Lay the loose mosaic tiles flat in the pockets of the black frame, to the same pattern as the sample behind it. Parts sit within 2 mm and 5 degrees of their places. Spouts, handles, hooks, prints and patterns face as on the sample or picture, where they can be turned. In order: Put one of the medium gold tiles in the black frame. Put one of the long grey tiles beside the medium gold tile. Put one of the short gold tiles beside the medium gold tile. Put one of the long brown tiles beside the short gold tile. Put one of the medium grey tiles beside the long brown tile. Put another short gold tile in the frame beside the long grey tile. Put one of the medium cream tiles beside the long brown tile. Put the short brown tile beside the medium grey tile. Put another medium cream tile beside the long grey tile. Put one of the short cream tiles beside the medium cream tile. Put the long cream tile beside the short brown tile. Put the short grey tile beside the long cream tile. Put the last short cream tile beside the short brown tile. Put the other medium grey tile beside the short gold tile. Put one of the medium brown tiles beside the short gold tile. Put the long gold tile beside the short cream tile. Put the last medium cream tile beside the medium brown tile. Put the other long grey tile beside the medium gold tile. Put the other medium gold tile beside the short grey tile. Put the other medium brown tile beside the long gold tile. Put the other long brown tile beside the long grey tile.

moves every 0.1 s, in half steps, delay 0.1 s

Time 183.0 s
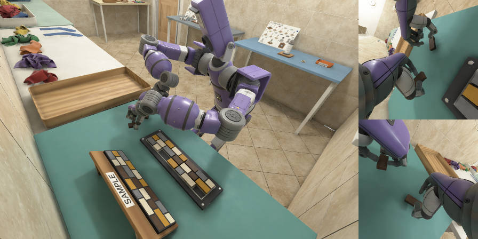C539 R471643433500600500400500509015t517526606i517568607m507544574r490540566e464580497 L462638398466593483543499410008t518470607i518437608m507456563r490457556e557598367

R500500500 L551496450499462497500
L551498450498462499500
L551500450498460499500
L552500448499460497500e557486488
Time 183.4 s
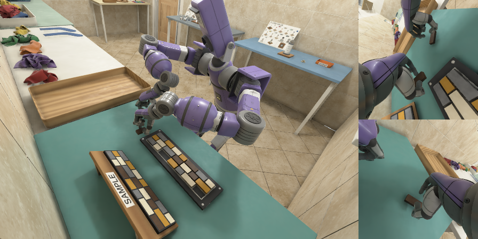C539 R471643433500600500400500509015t517526606i517568607m507544574r490540566e464580497 L473637387473593473566498425008t518470607i518437608m507456563r490457556e571595362

L551500450499462497500e554484491
L551500450499462497500
L551500450499460497500
L549500449497460498500
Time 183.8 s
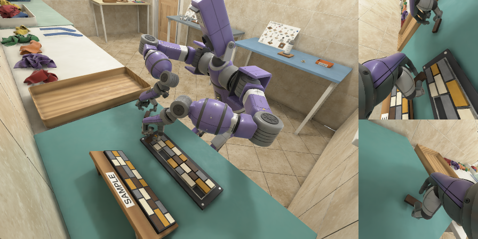C539 R471643433500600500400500509015t517526606i517568607m507544574r490540566e464580497 L484637376484593467585496448008t518470607i518438608m507456563r490457556e583593359

L549500449497460498500
L551500450499462497500
L551498450501462498500
L550500447499460497500
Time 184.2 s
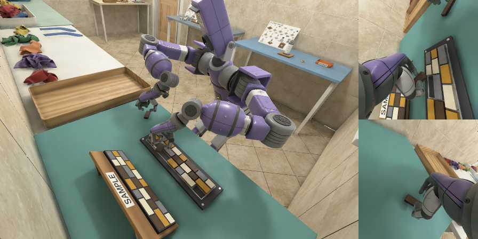C539 R471643433500600500400500509015t517526606i517568607m507544574r490540566e464580497 L496637365495593462596494474008t518470607i518438608m507456563r490457556e593593359

L550500447499460497500
L550500447499460497500
L552500448499462497500t499494497
L550500447499462497500e529494503
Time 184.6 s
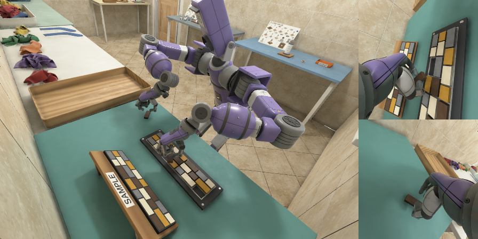C539 R471643433500600500400500509015t517526606i517568607m507544574r490540566e464580497 L507637354508593463600493503008t518470607i518438608m507456563r490457556e601593359

L550500447499460497500
L550498447499460497500
L550498447499462497500
L550500447499462497500
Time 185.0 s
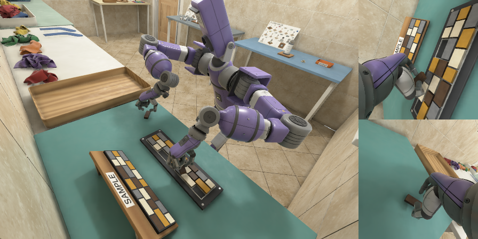C539 R471643433500600500400500509015t517526606i517568607m507544574r490540566e464580497 L518637343519592467594492532008t518470607i518437608m507456563r490457556e607593360

L551500445501460498500
L547506452501464498500
L540518459501470498500
L529524469499478497500
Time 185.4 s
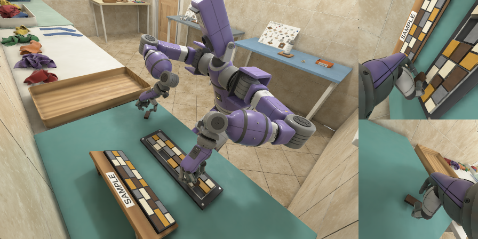C539 R471643433500600500400500509015t517526606i517568607m507544574r490540566e464580497 L529637332528592475582490556008t518470607i518437608m507456563r490457556e611594361

L518518481499486497500
L508510491
L505504496500498500500
L501502498
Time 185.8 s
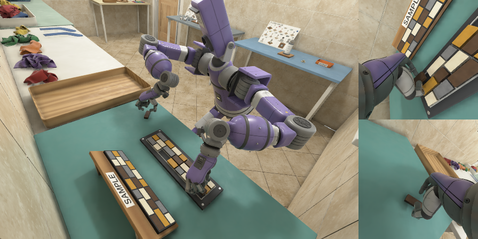C539 R471643433500600500400500509015t517526606i517568607m507544574r490540566e464580497 L534641328533592478575489565008t518470607i518437608m507456563r490457556e612595361

hold
hold
hold
R500510500500502500500 L502506501
R500520500 L501514503
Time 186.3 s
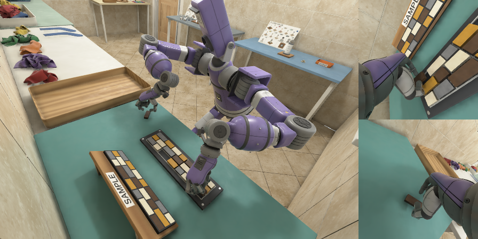C539 R471643433500600500400500509015t517526606i517568607m507544574r490540566e464580497 L534641327532592478575489566008t518470607i518437608m507456563r490457556e612595361

R500524500 L500518500
R500522500 L500516500499500502500
R500518500 L500514500
R500512500 L500510500
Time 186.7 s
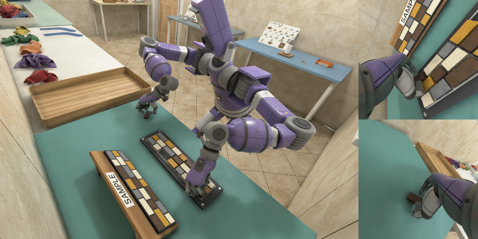C539 R471648433500600500400500510015t517526606i517568607m507544574r490540566e464583496 L534645328532592478575490566008t518470607i518437608m507456563r490457556e612596361

R500506500
Rt500502500i500498500 L497504501
Rt501505500i501495500 L494504501
L493504500t500496498i501506497
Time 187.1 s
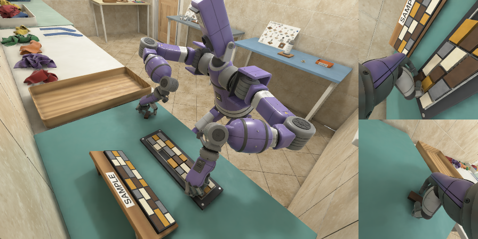C539 R471649433500600500400500510014t517527606i517567607m507544574r490540566e464584496 L534645328532592478575490566008t517470606i518437608m507456563r490457556e612596361

Ri500495500 Lt501499499i501502499
Ri500495500 L497504501t501501500i500499500
Rt500498500i500499500 Lt501502500
Rt500501499i501498499m500500498r500500499 Lt500503501i499498500
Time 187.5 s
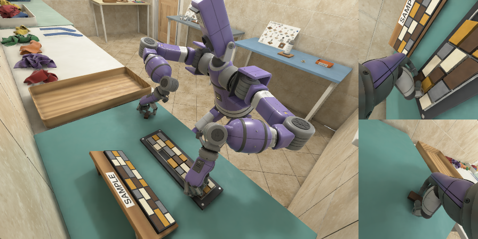C539 R471649433500600500400500510009t518529607i518562608m507544574r490540566e464584496 L533645328532592478575490566009t516470606i518436608m507456563r490457556e611596361

Rt500504498i501496498m500500497r500500497 Lt500503501i499497500
Rt500503498m500500497 Lt501504501i500496500
Rt501506498i501493497m500500497r500500497 Lt501504501
Rm500500497r500500497 Lt501504501i500499500
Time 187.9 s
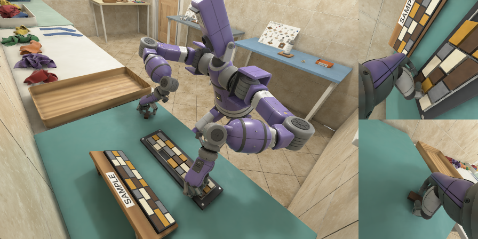C539 R471649433500600500400500510008t518530606i518563608m507544571r490540563e464584496 L533645328532592478575490566014t516473606i517433608m507456563r490457556e611596361

Rm500500497
Rm500500497r500500497 L503502499t501503501
hold
Rt500506497m500500497r500501497
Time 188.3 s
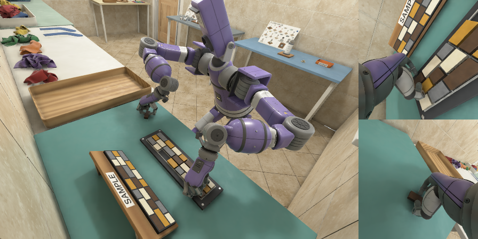C539 R471649433500600500400500510008t518530607i518563608m507544567r490540559e464584496 L533645328532592478575490566016t516475606i517432608m507456563r490457556e611596361

hold
Rm500500497r500501498
R500500500 Lt501502502
R500492500 L500494500
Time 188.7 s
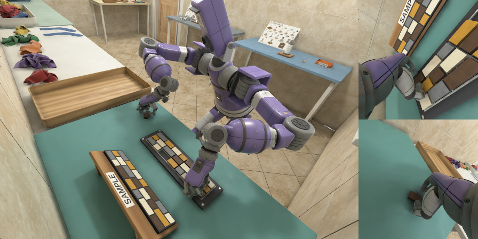C539 R471649433500600500400500510008t518530607i518563608m507544564r490541557e464584496 L533645328532592478575490566016t517475606i517432608m507456563r490457556e611596361

R501482496m500501499r500502499 L500482500
R507470483498494499500 L496470495504500505500t500500501i500499500m500500501
R516464465499488497500 L492466490508500510500t500498499m500501505r500502504e504486501
R525458438499478497500 L487468484512502518500t500497499m500502507r500501505
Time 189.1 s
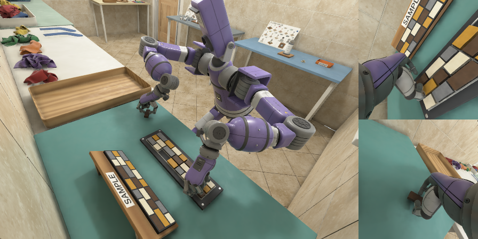C539 R472645431501600500400501507009t518530607i518563608m507545563r490543556e464582495 L533641327530593480575490565018t517477608i517432608m507456564r490457556e612596361

R533456416501470496500 L481474478516502523500i500500499m500501507r500501505
R540468406501466496500 L479488474519502525500m500500506r500501505
R542482398501464496500 L477494473518502527500r500501505
R542494398501464496500 L481500475515500525500r500501504
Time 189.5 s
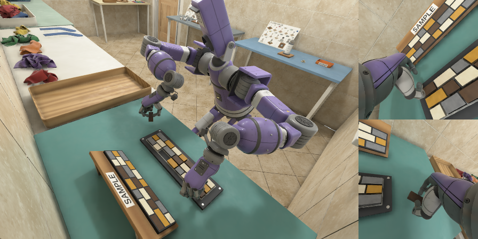C539 R480637413503600501401504485009t518530607i518563608m507545563r490543556e469578485 L528637323514599491577495564015t517474607i517432607m507457573r490459563e613594362

R542498395499464494500 L485500480513500521500
R542500395498464496500 L490500486510500514500
R541500400499464497500 L495500494504500508500
R544500397501464496500e547530435 L497500498m500500501
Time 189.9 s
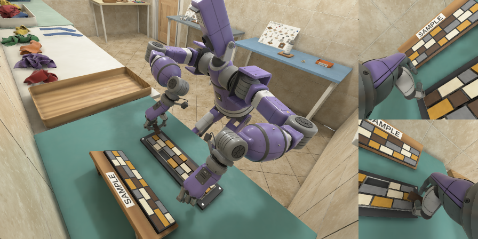C539 R489636391506600503409507460009t518530607i518563608m507545563r490543556e477580471 L525637319501600499577500563014t517474607i517432607m507457574r490459566e613595362

R541504400501466496500e553536437
R534514414499470497500 L498500499502500501500
R527522431498474499500
R519522455498482499500
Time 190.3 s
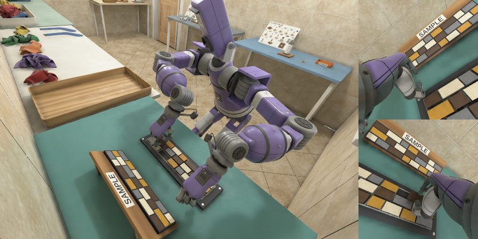C539 R497638372508599506421510440009t518530607i518563608m507545563r490543556e488585457 L524637319500600500577500563014t517474607i517432607m507457574r490459566e613595362

R511516473500490500500
R505508486
hold
R498500499
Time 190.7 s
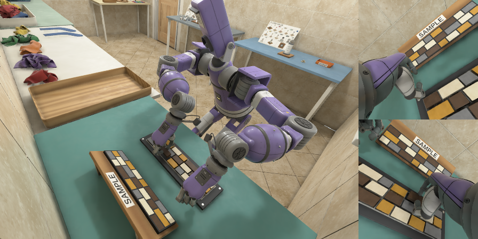C539 R499641367508599507425511435009t518530607i518563608m507545563r490543556e494588453 L524637319500600500578500563014t517474607i517432607m507457574r490459566e613595362

hold
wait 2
R500508500
R500514500500502500500
R500516500
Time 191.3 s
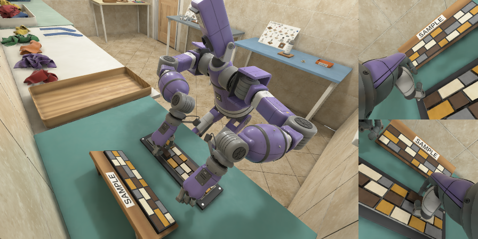C539 R499642367508599507425510435009t518530607i518563608m507545563r490543556e494589453 L524637319500600500577500563014t517474607i517432607m507457574r490459566e613595362

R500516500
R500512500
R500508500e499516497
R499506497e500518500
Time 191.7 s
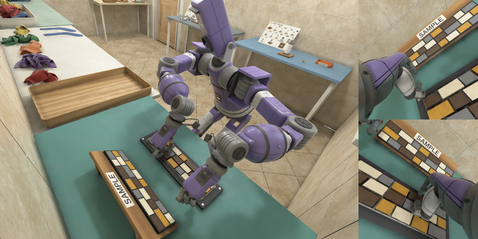C539 R499645367508599507424510435009t518530607i518563608m507545563r490543556e494590453 L524637319500600500577500563014t517474607i517432607m507457574r490459566e613595362

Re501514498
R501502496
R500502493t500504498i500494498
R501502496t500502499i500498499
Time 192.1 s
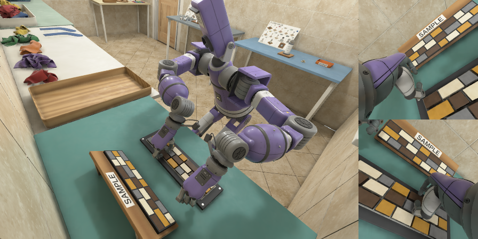C539 R499645366508599507424510435009t518530607i518563608m507545563r490543556e494593452 L524637319500600500577500563014t517474607i517432607m507457574r490459566e613595362

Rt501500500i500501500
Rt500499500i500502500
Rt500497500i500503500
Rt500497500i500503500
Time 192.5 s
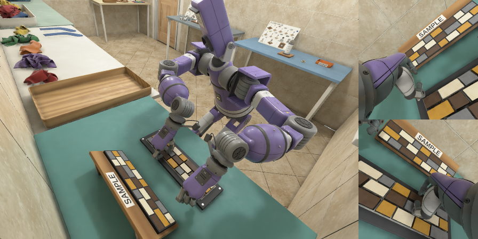C539 R499645365508599507424510435010t518529607i518564608m507545563r490543556e495593452 L524637319500600500577500563014t517474607i517432607m507457574r490459566e613595362

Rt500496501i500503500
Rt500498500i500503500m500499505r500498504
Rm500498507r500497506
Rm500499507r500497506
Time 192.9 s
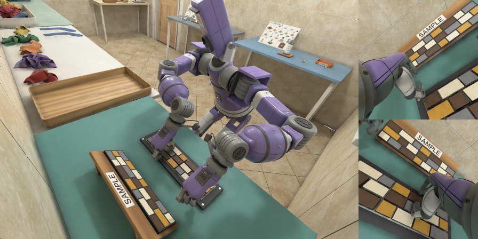C539 R499645365508599507424510435016t518525607i518568608m507544566r490542558e495593452 L524637319500600500577500563014t517474607i517432607m507457574r490459566e613595362

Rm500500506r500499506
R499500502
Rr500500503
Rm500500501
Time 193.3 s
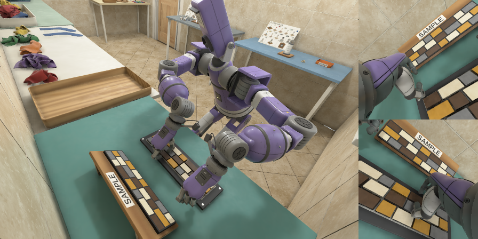C539 R499645366508599507424510435016t518525607i518568608m507543573r490540565e494593452 L524637319500600500577500563014t517474607i517432607m507457574r490459566e613595362

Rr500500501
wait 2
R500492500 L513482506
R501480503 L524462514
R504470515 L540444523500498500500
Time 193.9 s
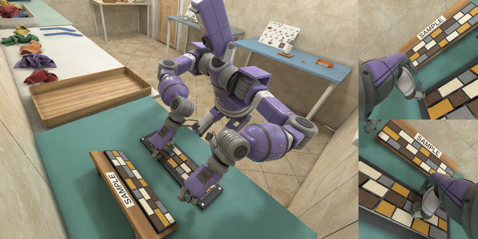C539 R499644366508599507424510435016t518525607i518568608m507543574r490540566e494593452 L526635320500600500577500563014t517474607i517432607m507457574r490459566e614595362

R505464528499496502500 L553432529500496500500
R508458549496492502500 L561424534500496500500
R511452566496490502500t499498499i499502499 L562426537500496500500t499503500i499497500
R512440576498488503500t499497499i499503499 L554432531501496498500t499504500
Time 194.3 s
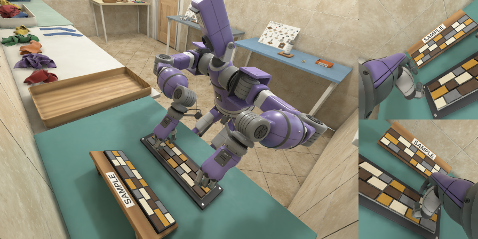C539 R500636373506600505427508432016t518525607i518568608m507543574r490540566e489588457 L537620326499600499576501565015t517474607i517431607m507457574r490459566e623594365

R512434578498488503500i499503500 L544444525i500498500
R513446581498488503500 L530468516
R512464583498488503500 L518488510
R512482583498486503500 L507498504
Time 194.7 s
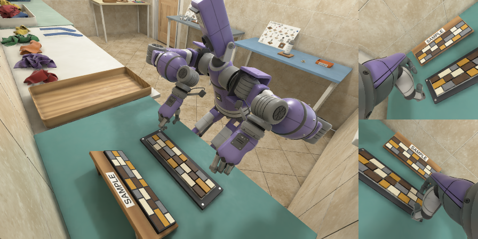C539 R503624390503600503433504426020t517522606i517571608m507543574r490540566e478581469 L545611331500600500575500566020t516478607i517429607m507457574r490459566e628594368

R512496578499488502500 L502500501500498500500
R511500570499490502500
R508500556499490502500
R507500536
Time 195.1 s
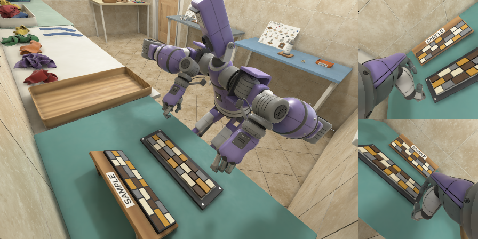C539 R505623406500600500439500421020t517522606i517572608m507543574r490540566e470579481 L546610332500600500574500567020t516478607i517429607m507457574r490459566e629594368

R505502521500496500500
R503502509
R501500503
hold
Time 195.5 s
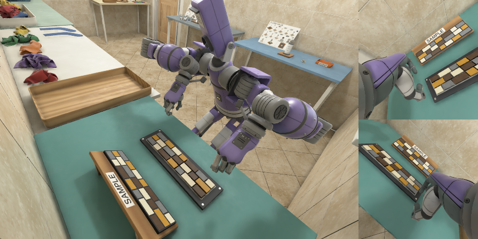C539 R506623410500600500441500419020t517522606i517572608m507543574r490540566e468579485 L546610331500600500574500567020t516478607i517429607m507457574r490459566e629594368

hold
hold
hold
hold
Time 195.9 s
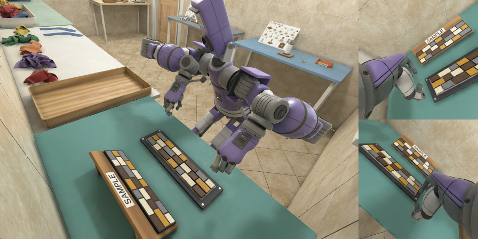C539 R506623410500600500441500419020t517522606i517572608m507543574r490540566e468579485 L546611331500600500574500567020t516478607i517429607m507457574r490459566e629594368

hold
hold
hold
hold
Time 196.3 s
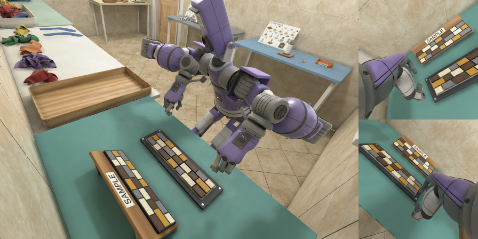C539 R506623410500600500441500419020t517522606i517572608m507543574r490540566e468579485 L546611331500600500574500567020t516478607i517429607m507457574r490459566e629594368

done
